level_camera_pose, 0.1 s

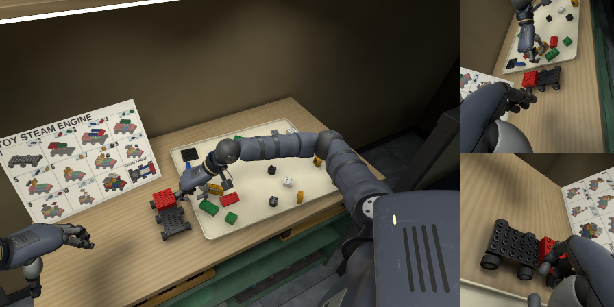R -107 751 538, -6 100 -1, -98 -6 -19, 12, tips 17 28 106, 17 67 108, 7 43 74, -10 40 66, -22 39 59. L -324 563 238, 0 100 0, -53 0 -85, 96, tips 15 12 123, 21 -106 124, 4 -106 125, -13 -107 122, -28 -104 102. Base. Camera 818, 1 71 71, 100 -2 0
R473688384494600499402494481012t500500500i500500500m500500500r500500500l500500500 L419641310500600500447500415096t500500500i500500500m500500500r500500500l500500500 B500500500

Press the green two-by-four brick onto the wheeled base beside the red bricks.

R478688385494600496414493449013i499500500
